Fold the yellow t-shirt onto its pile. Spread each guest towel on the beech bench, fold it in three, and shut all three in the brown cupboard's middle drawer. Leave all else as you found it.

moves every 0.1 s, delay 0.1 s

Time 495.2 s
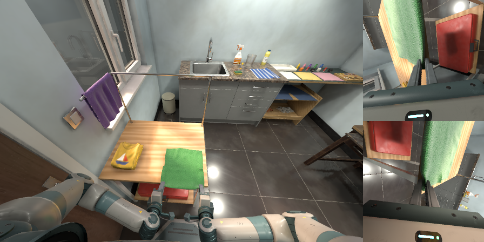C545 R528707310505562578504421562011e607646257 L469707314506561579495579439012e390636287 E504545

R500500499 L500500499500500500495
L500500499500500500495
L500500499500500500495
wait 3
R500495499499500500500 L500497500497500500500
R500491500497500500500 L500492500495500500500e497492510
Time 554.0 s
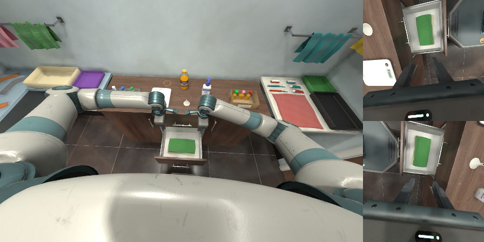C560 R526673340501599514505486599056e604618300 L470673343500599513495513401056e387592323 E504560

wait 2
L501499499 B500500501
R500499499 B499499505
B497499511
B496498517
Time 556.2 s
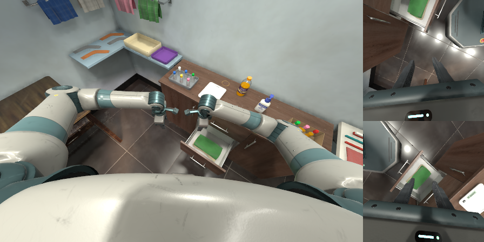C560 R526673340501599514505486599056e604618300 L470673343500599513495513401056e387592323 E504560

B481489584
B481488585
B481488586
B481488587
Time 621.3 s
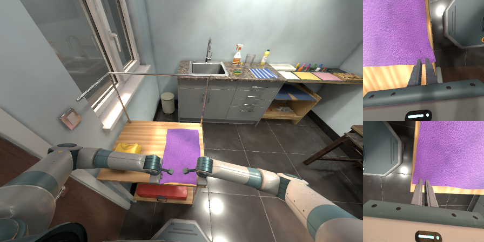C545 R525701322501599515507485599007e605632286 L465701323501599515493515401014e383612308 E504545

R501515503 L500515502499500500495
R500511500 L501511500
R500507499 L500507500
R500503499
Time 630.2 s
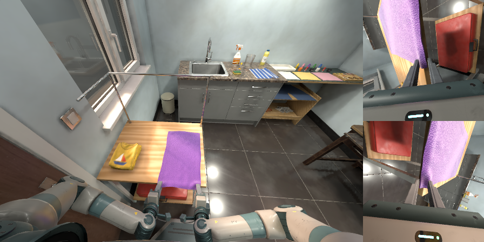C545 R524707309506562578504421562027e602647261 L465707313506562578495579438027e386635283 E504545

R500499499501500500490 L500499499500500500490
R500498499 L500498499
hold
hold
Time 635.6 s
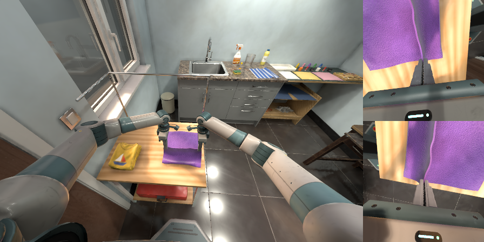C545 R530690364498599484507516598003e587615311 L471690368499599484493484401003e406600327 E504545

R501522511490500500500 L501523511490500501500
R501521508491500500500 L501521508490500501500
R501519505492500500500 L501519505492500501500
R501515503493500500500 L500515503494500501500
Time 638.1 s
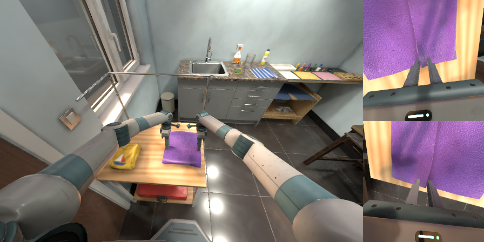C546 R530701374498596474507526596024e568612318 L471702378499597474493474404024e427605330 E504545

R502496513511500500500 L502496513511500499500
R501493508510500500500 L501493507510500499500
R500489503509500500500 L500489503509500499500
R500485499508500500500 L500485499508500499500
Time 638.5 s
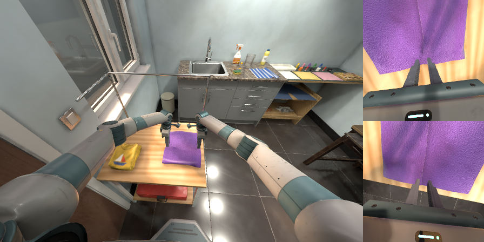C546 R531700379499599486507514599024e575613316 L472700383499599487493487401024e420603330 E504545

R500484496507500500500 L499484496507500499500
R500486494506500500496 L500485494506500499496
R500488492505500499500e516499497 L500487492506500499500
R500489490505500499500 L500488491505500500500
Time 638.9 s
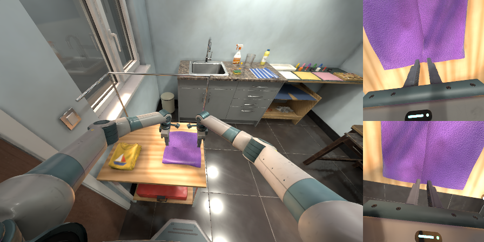C546 R531696379499600494507506600020e580614314 L472697383500600494493494400020e415601329 E504545

R500489489505500500500 L500489489505500500500
R499490487504500500497 L499490487505500500497
R499491486504500500500 L500491486504500499500
R499493487504500500500 L499493487504500499500
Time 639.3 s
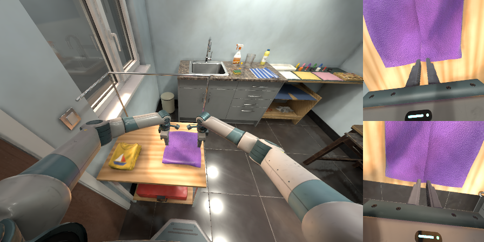C546 R531693375500600500507500600017e588614312 L472693379500600501493501400017e407600328 E504545

R499495489 L499495489
R500497491502500500500 L499497491502500500500
L500498494
hold
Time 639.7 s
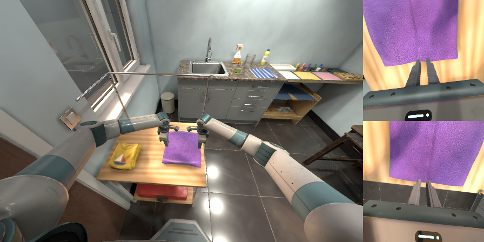C545 R530691373500600503507497600017e590615310 L471691377501600504493504400017e404600327 E504545

hold
hold
R500499494 L500499494
R499499488501500500497 L499499488501500500497
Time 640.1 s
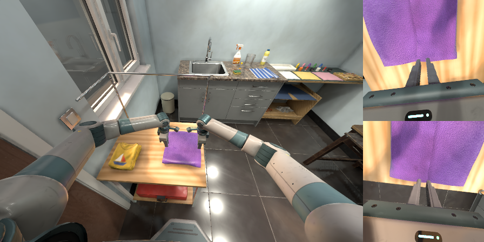C545 R530691372500600503507497600017e591615310 L471691376500600504493504400017e404600326 E504545

R498500480502500500500 L498500481502500500497e491500496
R497500474 L498501476
R497502470503500500500 L498502472502500500500
R497504469503500500500 L498504471503500500500
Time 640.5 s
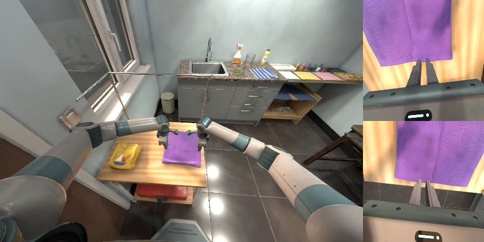C545 R530692366500600505507495600014e593617308 L471692371500600506493506400014e401600325 E504545

R498507470503500500500 L498506472
R498507473503500500497 L497508474503500499497
R497509476503500499500 L498509478503500499500
R498510480503500499500 L498511480503500499500
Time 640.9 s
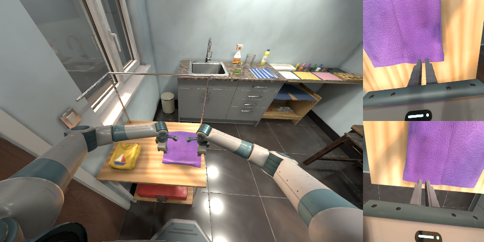C545 R529694357500600509507491599011e597621303 L470694363501600509493509401011e396602322 E504545

R498512483503500499500 L499511485503500500500
R499513487503500500500 L500512488503500500500
R499514491503500500500 L500513491503500500500
R499515494502500500503 L500514495503500500503
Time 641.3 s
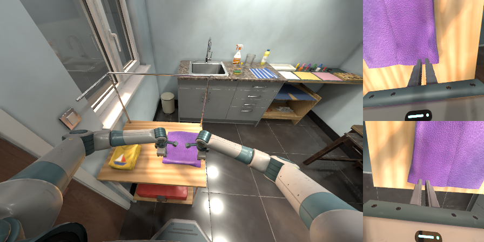C545 R528698352501599512507488599011e599624298 L470699358501599512493512401011e394606319 E504545

R500515498 L500514498
R500515500501500500495 L500515499
R500513501 L500513500500500500495
R500511501 L500511501
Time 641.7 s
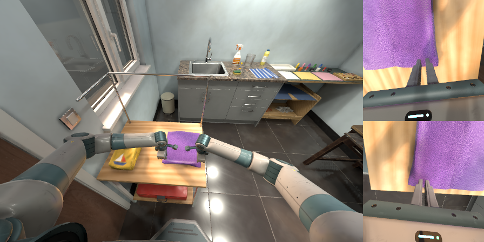C545 R528703352501599513507487599007e599626297 L470703357501599514493514401014e394608318 E504545

hold
hold
hold
hold
hold
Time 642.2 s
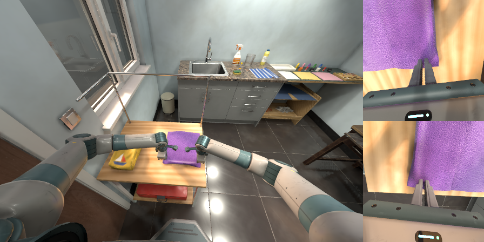C545 R528705352501599514507486599007e598627297 L470705358501599514493514401007e395609318 E504545

hold
hold
hold
R500500500
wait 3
L500500500
R500501499 L500501500
L500502500501500500500
hold
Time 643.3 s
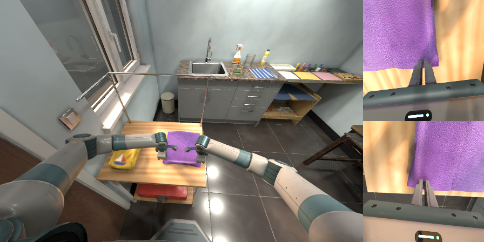C545 R528705353501599514507486599007e598627297 L469705358501599514493514401008e395609318 E504545

L500500500
hold
R501501500
hold
R500500499 L500500499
R500500497 L500501497
R500500495 L500501494
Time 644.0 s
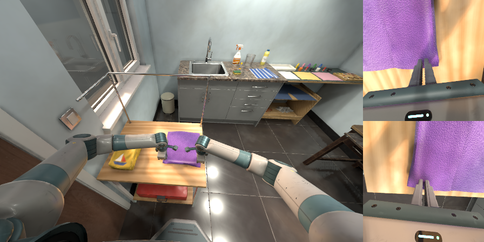C545 R528706353501599514507486599007e597627297 L470705358501599514493514401008e395609318 E504545

R500501491 L500501490
R500501487 L499501486
R499501483 L499501482
R499501481 L499502480
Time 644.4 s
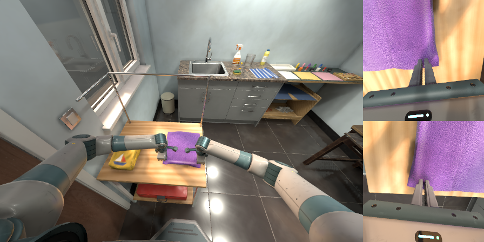C545 R528706351501599514507486599007e598627296 L469706356501599515493515401007e394610317 E504545

R499502480500499500500 L499503479
R499503480 L499503479
R500503480 L498503479
R500503480 L498503478
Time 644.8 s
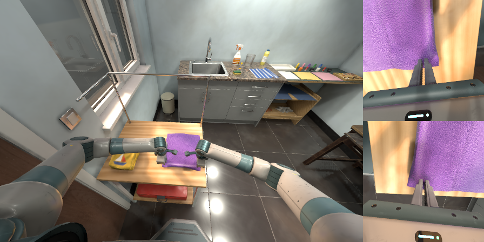C545 R527706345501599514507486599007e600629293 L469706350501599515493515401007e392611314 E504545

R500503480 L498503478
R500503479 L498503478
R499504479 L499504478
R499504478 L499504478
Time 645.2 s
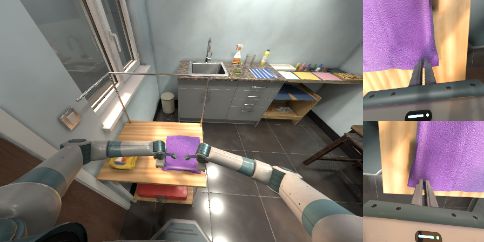C545 R527706340501599515506485599007e602630290 L469706345501599515493515401007e390612312 E504545

R499504478 L498504477
R500504478 L498504477
R500504478 L498504477
R500504478 L498504477
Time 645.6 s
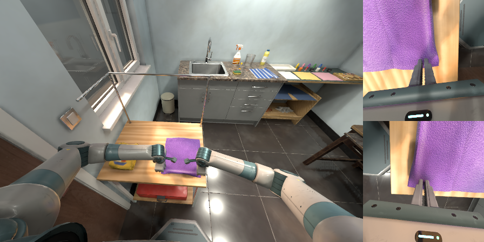C545 R527706335501599515506485599007e602631289 L468706340501599515493515401007e389613311 E504545

R499504478 L498504477
R500504479 L498504477
R500504479 L498504477
R500504478 L498504477
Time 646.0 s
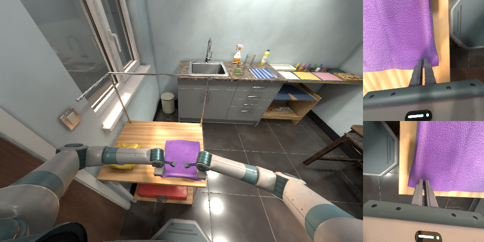C545 R526706329501599515506485599007e604633286 L468706334501599515493515401007e387615309 E504545

R499504477 L498504477
R499504477 L498504477
R499504478 L498504477
R500504479 L498504477
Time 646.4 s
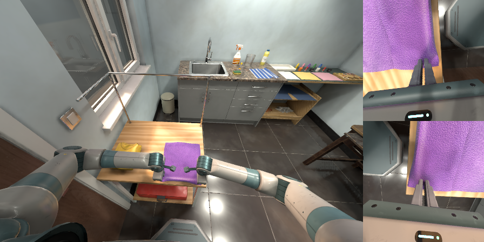C545 R526706323501599515506485599007e605634283 L468706327501599515493515401007e386616306 E504545

R500504480 L498504478
R500504482 L498504481
R500504485 L498504484
R501504488 L498504487
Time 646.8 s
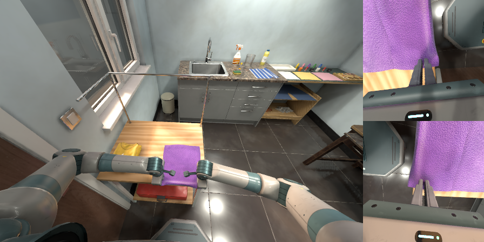C545 R525706318501599515506485599007e605635281 L467706322501599515493515401007e385617305 E504545

R501503491
hold
hold
hold
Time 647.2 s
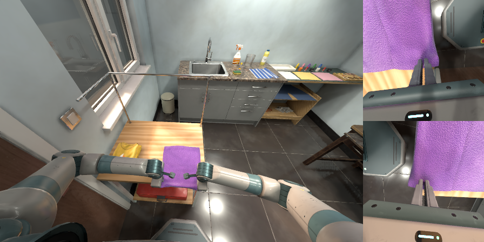C545 R525706316501599515506485599007e606636280 L467706320501599515493515401007e384618304 E504545

R501500496501500500503 L500500495500500500503
R501496495502500500507 L499496494501500500507
R500491493504501499500 L499491493503500500500
R500487492506501499508 L499487492506500500508
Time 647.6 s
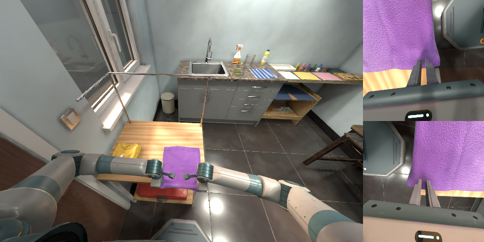C545 R525706315501599515506485599013e606636279 L467705319501599515493515401013e384618303 E504545

R500484491510501499500 L500484490510501500500
R500483490514500499507 L500484489514500499507
R500484488516500498500 L500485487516500499500
R499486486518500498508 L499486486518500499508
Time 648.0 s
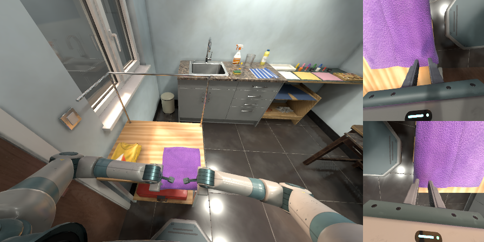C545 R526701312502596526507474596028e607637276 L467701316502597526493526404028e382620300 E504545

R499488485518500498500 L499487485518500499500
R499490485518500499506 L499489485519500499506
R499492485518500499500 L500491485519500498500
R499494486519500499506 L500494486519500498506
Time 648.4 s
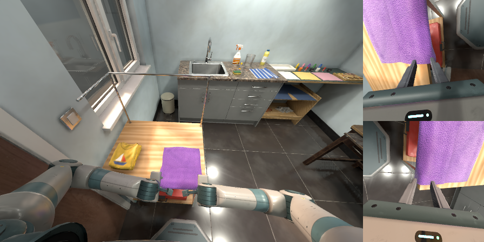C545 R525697308504590544506456589042e607641270 L466697312503590544493544411042e381625293 E504545

R499498487519500499500 L500498487518500498500e503517479
R499500488519500499506 L500501488518500499506
R499504488518500499500 L500504489518500499500
R499507489518500498504e495510481 L500507489518500499504
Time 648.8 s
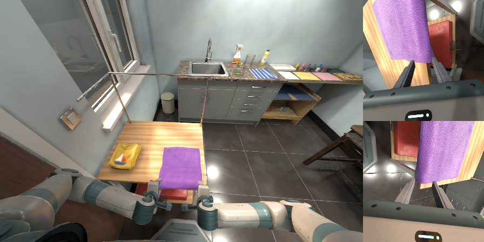C545 R525697305504580560506440580054e607643264 L466697309504581559494559420054e382629288 E504545

R499509490517500498500e494509484 L500508490517500499500
R499509491515500499500 L500509490515500499500
R499508493512500500500 L500507493512500499500
R499506495508499500500 L500506494509500499500
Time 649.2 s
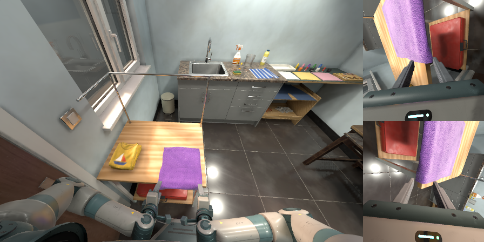C545 R525699302506566575505425566058e604647258 L466699306505567574495574433058e384636280 E504545

R500504496505499500500
R500502498502500500503 L500502498503501500503
R500500499501500500500
R500500499 L500500499
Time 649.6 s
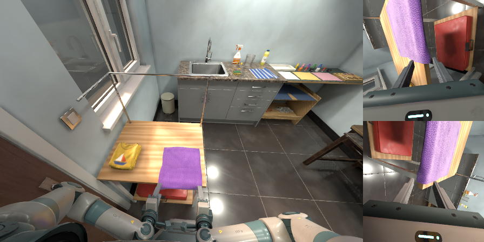C545 R525701301506562578504422562061e604647256 L466701305505562578496578438058e385637278 E504545

L500500499500500500500
hold
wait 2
R500502499 L500502499
R501505500 L500505500
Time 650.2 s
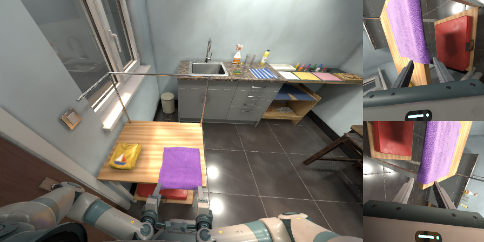C545 R525701301506562578504422562061e604647256 L466701305506562578495578438061e385637278 E504545

R501510500 L500510500
R501513500500500500504 L500513500500500500504
R501514500 L500515500
R500514501 L500514501e504502501
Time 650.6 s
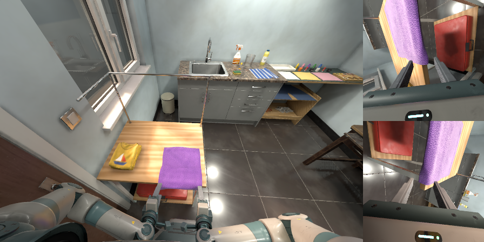C545 R525705301506562578504422562065e604648255 L466705305506562578496578438065e385638277 E504545

R501512503501500500500 L499512503501499500500e504501503
R501509504 L500509505e504500504
R501507508 L500507509e502499505
R501505511 L501505512500500500500
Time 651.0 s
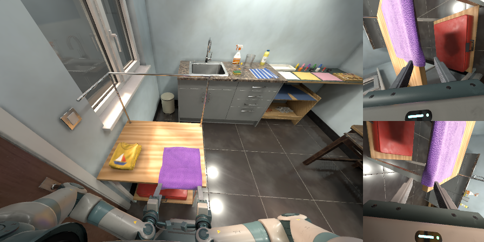C545 R525708303506561579504421561065e603648255 L466708307505561579496579439065e387638278 E504545

R501503514 L501503514
R501502515 L501502514
R501501513 L501501512
R501500509500500500491 L501500509500500500491
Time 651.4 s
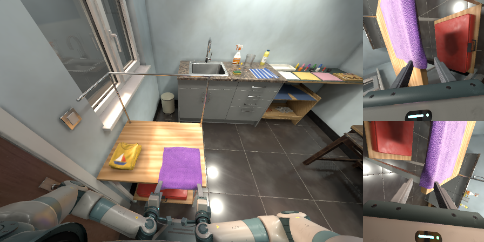C545 R525709307506561579504421561065e603647257 L466709311505562579496579439065e387637280 E504545

R501498505 L501498506
R501497502500500500481 L500497503500500500490
R500496501 L500496501
R500495500500500500490 L500495500500500500490
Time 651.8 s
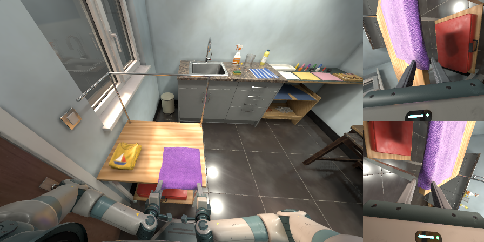C545 R525709309506561579504421561046e604647258 L466709313505562579496579438047e387637281 E504545

R500495500e501498505 L500494500
R501495500500500500490 L500494500500500500490
R501495500 L500495500
R500495500500500500490 L500495500500500500490
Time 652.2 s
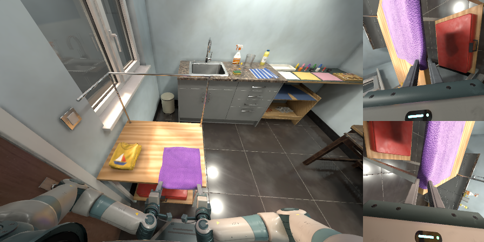C545 R525708309506561579504421561026e604647259 L466708313505562578496579438027e386637281 E504545

R500496500
R500497500 L500497500
hold
hold
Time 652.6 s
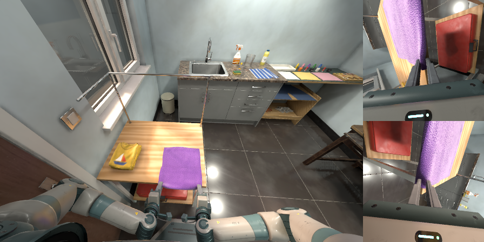C545 R525707309506562579504421561016e604646260 L466707313505562578496579438018e386636281 E504545

hold
R500499499500500500484 L501499499500500500491
L501499499500500500491
L500499499500500500493
L500500499500500500495
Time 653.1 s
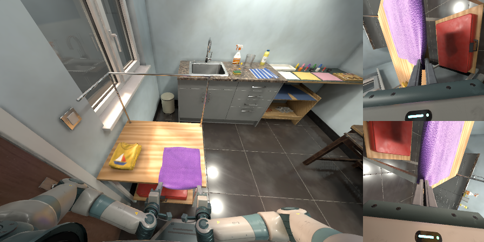C545 R525706309506562579504421561004e604646260 L466706313505562578496579438008e386636282 E504545

L500500499
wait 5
R500499498500500500510
R500498496500500500528
R499498493
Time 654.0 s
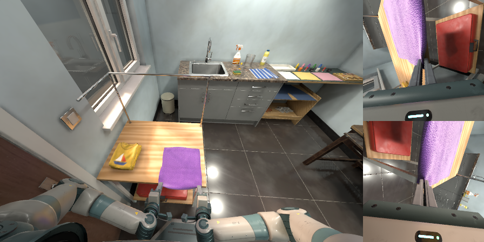C545 R525706309506562579504421561024e604646259 L466706313505562579496579438008e386636281 E504545

R499498491501500500511
R499498489502500500500
R499498488503500500512
R499499487504500499500
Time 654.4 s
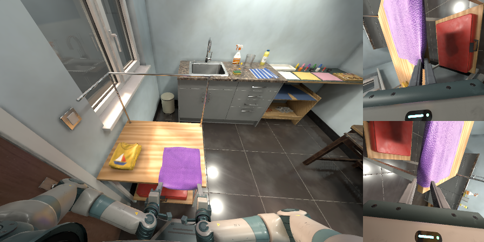C545 R525706307505561579504421561043e604647258 L466706313505562579496579438008e386636281 E504545

R500500487504500499508
R500500489504500500500
R500500490503500500503
R499501491502500500500
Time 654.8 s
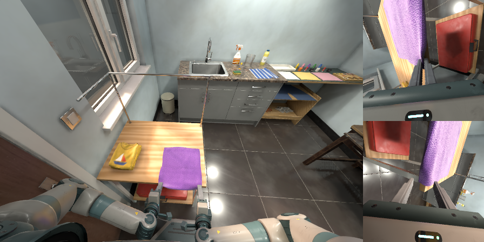C545 R525706303506558582504418557066e603648255 L466706313505562579496579438008e386636281 E504545

R499501493502500500500
hold
hold
hold
